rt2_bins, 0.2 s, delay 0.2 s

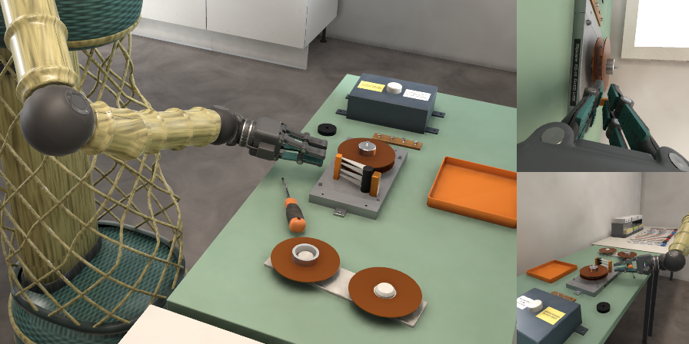R 691 -68 888, 94 27 -19, 25 -19 95, 11. Camera 1088 -1362 1701, -32 78 -54, 92 40 3

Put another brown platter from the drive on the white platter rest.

0 128 140 128 116 118 121 229
